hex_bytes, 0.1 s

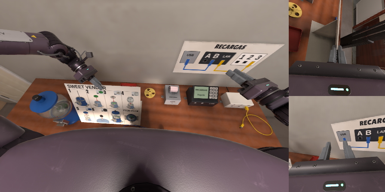R 375 309 280, -35 17 92, 93 20 32, 34. L -237 443 295, 61 67 -42, -5 -50 -87, 3. Base. Camera 767, 0 88 48, 100 0 0

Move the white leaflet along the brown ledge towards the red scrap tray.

800800800800800800B177BF7A283C800800800FFF800800800
